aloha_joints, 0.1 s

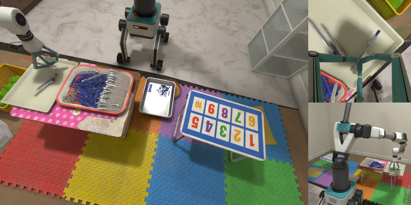R joints 98 52 -119 63 -81 48 2, 658 -422 40, 2 -2 -100, -99 -15 -2, 3, tips 0 -12 166, 4 4 167, -5 3 168. Torso joints 80. Base. Camera 1100 250 709, -46 -4 -89, -19 98 6
[1.718, 0.913, -2.069, 1.095, -1.411, 0.837, 0.028, 0.02, 0.000, -0.012, 0.166, 0.004, 0.004, 0.167, -0.005, 0.003, 0.168, 0.080, 0.000, 0.000, 0.000]

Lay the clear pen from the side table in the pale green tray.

[1.629, 0.852, -2.037, 0.963, -1.332, 0.825, -0.068, 0.00, 0.000, -0.010, 0.165, 0.001, 0.001, 0.165, -0.001, 0.000, 0.165, 0.080, 0.000, 0.000, 0.000]
